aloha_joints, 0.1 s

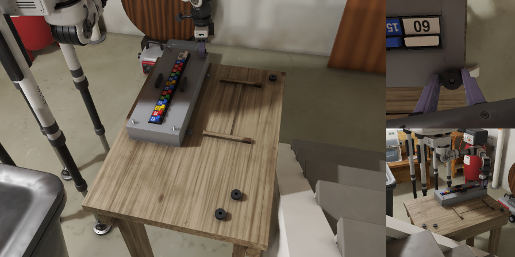R joints -81 93 88 117 87 90 143, 647 163 80, 1 0 -100, -2 100 0, 36. Torso joints 600. Base. Camera 711 -937 856, -7 67 -74, 100 7 -4
[-1.406, 1.623, 1.539, 2.040, 1.514, 1.566, 2.489, 0.33, 0.600, 0.000, 0.000, 0.000]

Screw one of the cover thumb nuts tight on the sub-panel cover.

[-1.404, 1.628, 1.542, 2.037, 1.509, 1.564, 1.975, 0.33, 0.599, 0.000, 0.000, 0.000]
